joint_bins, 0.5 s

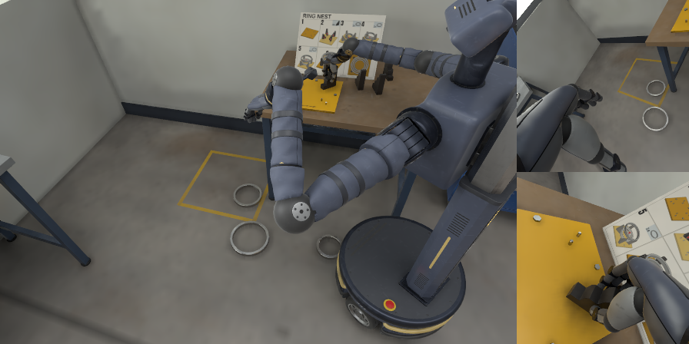R joints 65 33 -59 66 42 -66 39, 722 -273 779, -1 0 -100, 99 -15 -1, 23, tips 16 27 124, 21 66 126, 4 65 125, -12 63 122, -28 62 109. L joints 30 83 8 127 84 -95 36, 407 374 1023, 0 0 -100, -100 0 0, 96, tips 15 12 123, 21 -106 124, 4 -106 125, -13 -107 122, -28 -104 102. Torso joints 566. Base. Camera -202 849 1624, 57 -39 -72, -63 -77 -8

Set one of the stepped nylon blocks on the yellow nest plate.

145 144 139 152 151 102 105 131 127 116 128 128 139 128 128 140 128 128 140 128 128 141 128 129 128 127 129 128 128 129 255 128 128 128 128 128 128 128 128 128 128 128 128 128 128 128 128 128 128 128
